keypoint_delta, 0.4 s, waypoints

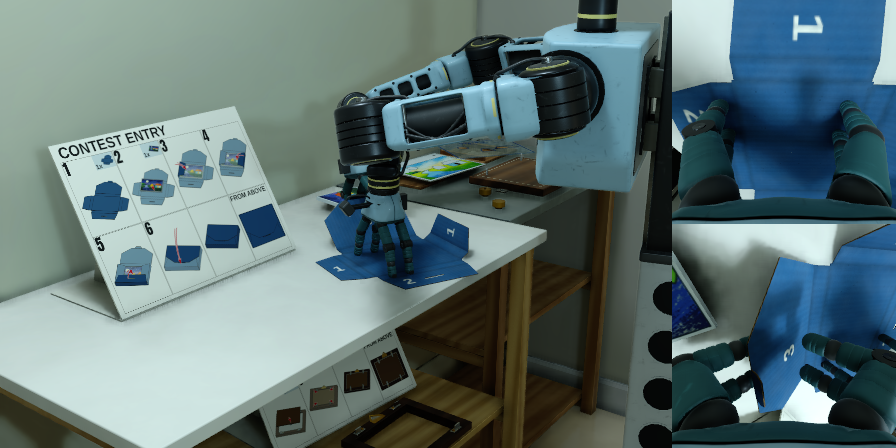R 64 567 1792, 14 95 -27, 44 -30 -85, 29, tips 19 -22 109, 19 24 109, -19 24 109, -19 -24 109. L 83 601 1617, 0 100 0, -46 0 89, 112, tips 19 66 131, 19 -66 131, -19 -66 131, -19 66 131. Base. Camera 1394, 0 31 95, 100 1 0

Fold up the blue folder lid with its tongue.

R538476459487500524481516536t500502500i500492500m500493500r500508500 L500508501504500490495501510t501498501i500508503m500509503r500495502 B500500500
